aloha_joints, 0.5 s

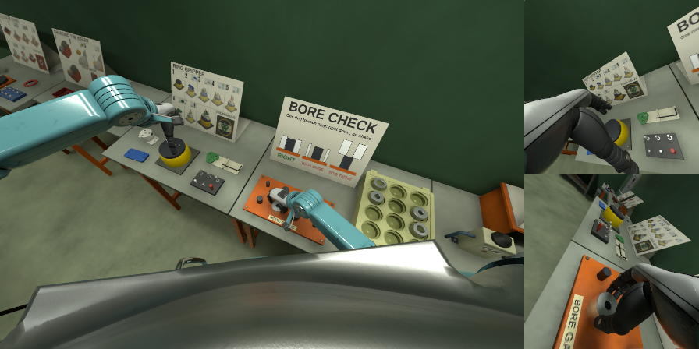R joints 2 14 -32 86 13 -42 -3, 372 -101 915, 2 -1 -100, 84 54 1, 44, tips 16 16 124, 22 75 125, 4 75 126. L joints 70 47 -78 107 43 -72 64, 509 205 1208, 0 0 -100, -100 0 0, 96, tips 15 12 123, 21 -106 124, 4 -106 125. Torso joints 579. Base. Camera 83 -7 1622, 53 -6 -85, -11 -99 0
[1.223, 0.827, -1.370, 1.876, 0.754, -1.261, 1.112, 1.00, 0.015, 0.012, 0.123, 0.021, -0.106, 0.124, 0.004, -0.106, 0.125, 0.029, 0.248, -0.566, 1.509, 0.229, -0.738, -0.047, 0.46, 0.016, 0.016, 0.124, 0.022, 0.075, 0.125, 0.004, 0.075, 0.126, 0.579, 0.000, 0.000, 0.000]

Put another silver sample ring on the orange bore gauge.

[1.223, 0.827, -1.370, 1.875, 0.754, -1.260, 1.112, 1.00, 0.015, 0.012, 0.123, 0.021, -0.106, 0.124, 0.004, -0.106, 0.125, 0.029, 0.246, -0.566, 1.506, 0.227, -0.737, -0.046, 0.62, 0.015, 0.009, 0.124, 0.022, 0.082, 0.125, 0.004, 0.083, 0.126, 0.579, 0.000, 0.000, 0.000]
